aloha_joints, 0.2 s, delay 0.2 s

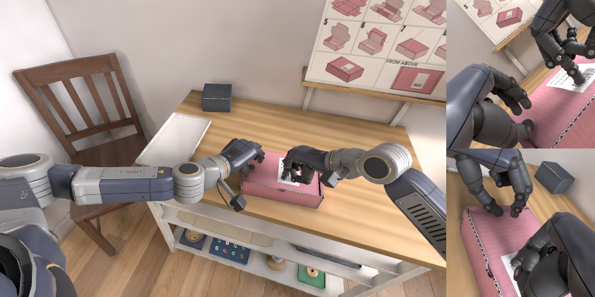R joints 52 60 -79 101 74 -58 0, 494 -81 855, -1 27 -96, 72 67 18, 0, tips 21 44 80, 17 50 125, 6 43 75, -10 41 66, -22 39 60. L joints 46 71 -108 111 -7 -37 81, 519 12 864, 49 -32 -81, -68 45 -58, 12, tips 15 -34 124, 24 -61 125, 6 -61 125, -10 -40 66, -21 -39 59. Torso joints 475. Base. Head 12 46. Camera 109 15 1338, 68 14 -72, 21 -98 0
[0.799, 1.233, -1.877, 1.937, -0.116, -0.646, 1.407, 0.12, 0.015, -0.034, 0.124, 0.024, -0.061, 0.125, 0.006, -0.061, 0.125, -0.010, -0.040, 0.066, -0.021, -0.039, 0.059, 0.913, 1.052, -1.373, 1.760, 1.292, -1.011, 0.001, 0.00, 0.021, 0.044, 0.080, 0.017, 0.050, 0.125, 0.006, 0.043, 0.075, -0.010, 0.041, 0.066, -0.022, 0.039, 0.060, 0.475, 0.000, 0.000, 0.000, 0.208, 0.802]

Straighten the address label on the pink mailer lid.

[0.794, 1.219, -1.888, 1.922, -0.122, -0.644, 1.407, 0.46, 0.015, -0.002, 0.125, 0.024, -0.061, 0.125, 0.006, -0.061, 0.125, -0.010, -0.040, 0.065, -0.021, -0.039, 0.059, 0.774, 1.103, -1.314, 1.543, 1.369, -0.994, -0.095, 0.00, 0.022, 0.044, 0.079, 0.017, 0.051, 0.125, 0.006, 0.043, 0.075, -0.010, 0.041, 0.066, -0.022, 0.039, 0.061, 0.474, 0.000, 0.000, 0.000, 0.207, 0.803]
